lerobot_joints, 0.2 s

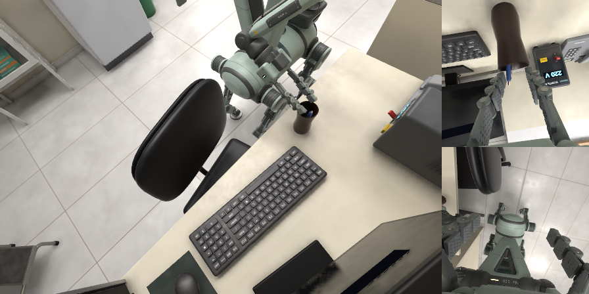R joints 146 6 -113 66 146 -102 55, 481 27 373, 0 0 -100, 0 -100 0, 116. L joints -31 141 24 135 90 -106 -21, 369 416 138, -3 86 -51, -100 -3 1, 39. Torso joints 217. Camera 765 576 707, -21 -39 -90, -70 70 -14
{"right_j1.pos": 145.9, "right_j2.pos": 6.1, "right_j3.pos": -112.7, "right_j4.pos": 66.2, "right_j5.pos": 145.7, "right_j6.pos": -102.0, "right_j7.pos": 54.5, "right_grip.pos": 100, "left_j1.pos": -30.6, "left_j2.pos": 140.7, "left_j3.pos": 24.5, "left_j4.pos": 135.5, "left_j5.pos": 89.6, "left_j6.pos": -105.6, "left_j7.pos": -20.9, "left_grip.pos": 33, "t1.pos": 216.9}

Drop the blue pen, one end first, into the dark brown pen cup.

{"right_j1.pos": 145.9, "right_j2.pos": 6.1, "right_j3.pos": -112.7, "right_j4.pos": 66.2, "right_j5.pos": 145.7, "right_j6.pos": -102.0, "right_j7.pos": 54.5, "right_grip.pos": 100, "left_j1.pos": -30.6, "left_j2.pos": 140.9, "left_j3.pos": 24.7, "left_j4.pos": 135.4, "left_j5.pos": 89.9, "left_j6.pos": -105.7, "left_j7.pos": -21.0, "left_grip.pos": 33, "t1.pos": 216.9}
